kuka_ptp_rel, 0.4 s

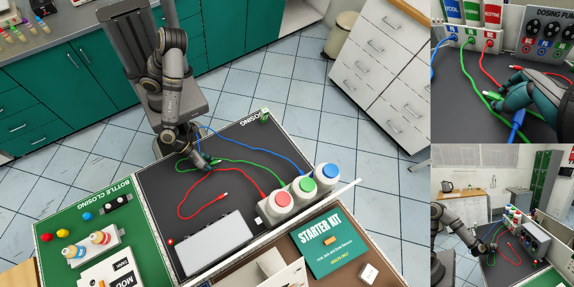R joints 127 -30 117 135 -63 -52 102, 467 74 12, 10 61 -79, 99 -13 2, 14, tips 13 21 105, 13 58 106, 6 36 62. Torso joints 534. Base. Camera 814 -18 899, -43 14 -89, 43 90 -6

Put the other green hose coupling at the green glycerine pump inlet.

PTP_REL {A1 -0.28, A2 0.34, A3 -0.25, A4 0.40, A5 -0.02, A6 0.09, A7 -0.24}
GRIP(2.6)
SET_thumb({thumb_x 1.0, thumb_y 7.7, thumb_z 0.0})
SET_index({index_x 1.1, index_y -10.9, index_z 0.2})
